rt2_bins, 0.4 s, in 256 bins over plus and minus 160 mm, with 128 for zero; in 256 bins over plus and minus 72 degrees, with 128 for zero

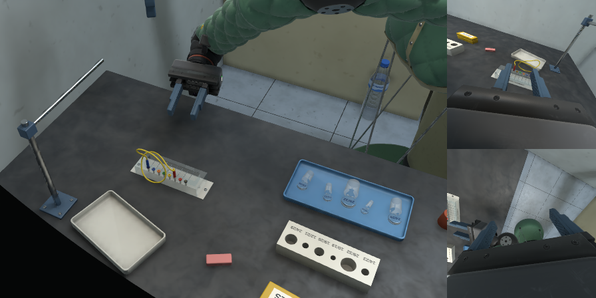R 820 -55 233, 0 0 -100, 0 -100 0, 110. L 780 216 118, 42 89 -18, 90 -43 0, 40. Camera 826 967 802, -12 -67 -73, -99 17 0

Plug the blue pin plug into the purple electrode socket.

1 128 128 128 128 128 128 0 128 128 128 128 128 128 162
